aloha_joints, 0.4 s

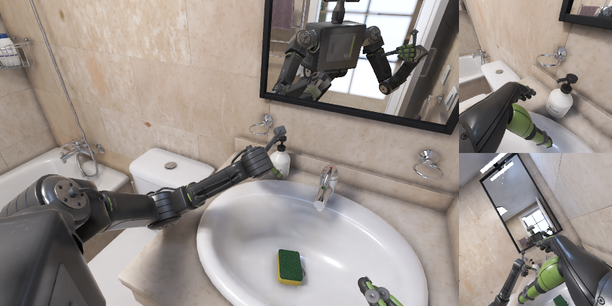R joints 23 23 -1 128 -87 58 -143, 384 -60 1172, -22 97 -13, 87 25 42, 96, tips 15 -12 123, 21 106 124, 4 106 125, -13 107 122, -28 104 102. L joints 33 33 -10 98 -13 -105 116, 548 477 964, 63 21 -75, 34 -94 3, 94, tips 15 8 124, 21 -101 126, 4 -101 125, -12 -102 122, -28 -101 104. Torso joints 413. Camera 243 -158 1492, 22 80 -56, 96 -28 -1
[0.573, 0.577, -0.178, 1.714, -0.235, -1.838, 2.031, 0.98, 0.015, 0.008, 0.124, 0.021, -0.101, 0.126, 0.004, -0.101, 0.125, -0.012, -0.102, 0.122, -0.028, -0.101, 0.104, 0.401, 0.405, -0.017, 2.226, -1.515, 1.006, -2.489, 1.00, 0.015, -0.012, 0.123, 0.021, 0.106, 0.124, 0.004, 0.106, 0.125, -0.013, 0.107, 0.122, -0.028, 0.104, 0.102, 0.413]

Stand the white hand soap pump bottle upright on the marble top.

[0.664, 0.487, -0.237, 1.393, -0.433, -1.713, 2.263, 0.98, 0.015, 0.008, 0.125, 0.021, -0.101, 0.126, 0.004, -0.101, 0.125, -0.012, -0.102, 0.122, -0.027, -0.101, 0.104, 0.401, 0.405, -0.016, 2.227, -1.514, 1.006, -2.489, 1.00, 0.015, -0.012, 0.123, 0.021, 0.106, 0.124, 0.004, 0.106, 0.125, -0.013, 0.107, 0.122, -0.028, 0.104, 0.102, 0.413]
